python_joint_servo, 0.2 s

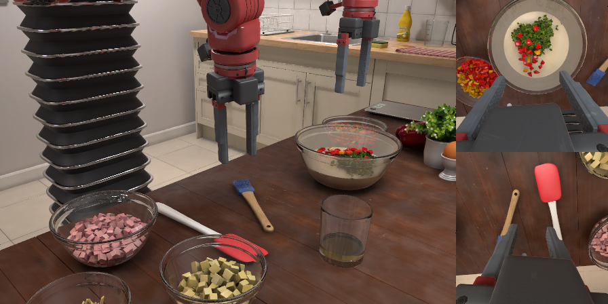R joints 37 32 -25 0 12 -32 30, 680 -145 160, -5 10 -99, -29 -95 -8, 42. L joints 45 34 -27 2 10 -35 12, 682 205 220, 0 0 -100, 0 -100 0, 80. Torso joints 726. Camera 1125 -613 415, -66 66 -37, 71 71 0
right.servo_j([0.650, 0.564, -0.429, 0.001, 0.204, -0.560, 0.519])
right.gripper.move(0.042)
left.servo_j([0.789, 0.592, -0.479, 0.036, 0.174, -0.610, 0.203])
left.gripper.move(0.080)
torso.move(0.726)

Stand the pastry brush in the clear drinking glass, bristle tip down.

right.servo_j([0.452, 0.549, -0.365, -0.029, 0.163, -0.528, 0.681])
left.servo_j([0.788, 0.592, -0.478, 0.036, 0.174, -0.610, 0.203])
